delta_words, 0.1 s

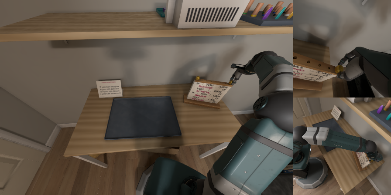R 582 426 521, 0 100 0, 57 0 82, 9, tips 7 30 125, 21 63 125, 7 44 72. Base. Head 26 49. Camera 1437, 0 75 66, 100 0 0

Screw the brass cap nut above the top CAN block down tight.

R right 0 close 9t511507498i495494498m500500499 B500500500
